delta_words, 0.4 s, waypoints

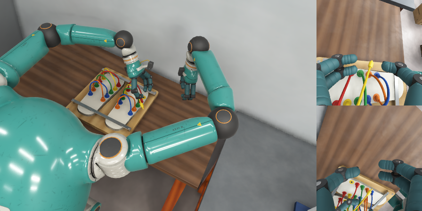R 232 818 765, 1 100 -2, 15 -2 -99, 32, tips 0 -25 129, 12 24 131, -12 24 131. L 77 851 764, 45 79 -42, -42 -23 -88, 42, tips 0 30 130, 12 -29 131, -12 -29 131. Base. Camera 1752, 12 76 64, 99 -15 0

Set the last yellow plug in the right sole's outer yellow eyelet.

R away 1 tipaway 0 open 1t500499500i500500500m500500500 L down 8 tipaway 0 close 1i500500500m500500500 B500500500
